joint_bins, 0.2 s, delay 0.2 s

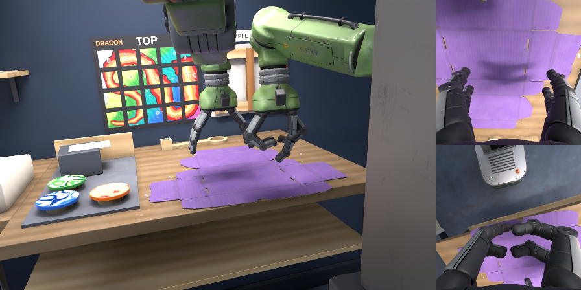R joints -28 -13 56 61 59 -142 5, 411 -5 108, -13 0 -99, 19 98 -2, 0, tips 0 -1 146, 18 12 109, -18 11 108, -18 -11 108. L joints -13 16 44 32 37 -113 -40, 586 84 99, 0 0 -100, 0 100 0, 126, tips 18 74 147, 18 -74 147, -18 -74 147, -18 74 147. Torso joints 820. Base. Camera -223 229 320, 95 -16 -26, -18 -98 -6

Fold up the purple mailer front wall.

131 120 126 128 110 150 169 0 128 128 128 128 128 128 128 128 128 128 128 128 128 140 105 121 116 152 117 255 128 128 128 128 128 128 128 128 128 128 128 128 128 128 128 128
